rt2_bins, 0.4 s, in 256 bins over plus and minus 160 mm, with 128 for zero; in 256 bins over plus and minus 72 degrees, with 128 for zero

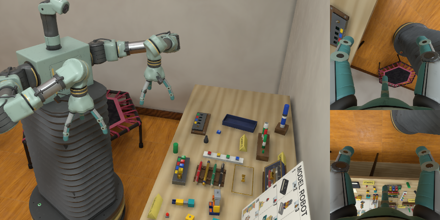R 424 -155 215, 0 0 -100, 0 100 0, 142, tips 0 -82 147, 71 41 147, -71 41 147. L 414 240 189, 0 0 -100, 0 -100 0, 142, tips 0 82 147, 71 -41 147, -71 -41 147. Base. Camera 1344 -735 944, -56 64 -53, 75 67 1

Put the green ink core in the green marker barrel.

0 128 128 128 128 128 128 0 128 128 128 128 128 128 128 128 128 128 128 128 128 128 128 0 128 128 128 128 128 128 128 128 128 201 180 112
